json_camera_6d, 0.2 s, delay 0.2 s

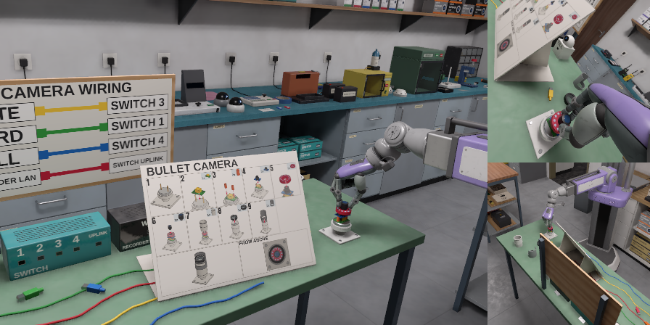R 276 109 1222, -7 94 33, -92 -19 34, 14, tips 15 32 122, 23 62 123, 6 61 123, -8 28 65, -17 31 57. Base. Camera 604, 8 -94 -35
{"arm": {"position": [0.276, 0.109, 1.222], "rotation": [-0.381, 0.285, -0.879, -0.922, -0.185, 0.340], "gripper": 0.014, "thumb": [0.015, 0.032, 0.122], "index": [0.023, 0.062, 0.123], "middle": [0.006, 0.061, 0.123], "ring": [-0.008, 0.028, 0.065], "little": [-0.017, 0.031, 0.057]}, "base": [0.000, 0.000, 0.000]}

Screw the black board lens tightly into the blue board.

{"arm": {"position": [0.277, 0.110, 1.221], "rotation": [-0.961, 0.025, -0.277, -0.268, -0.347, 0.899], "gripper": 0.000, "thumb": [0.016, 0.043, 0.119], "index": [0.022, 0.057, 0.122], "middle": [0.006, 0.055, 0.121], "ring": [-0.008, 0.029, 0.064], "little": [-0.016, 0.031, 0.057]}, "base": [0.000, 0.000, 0.000]}
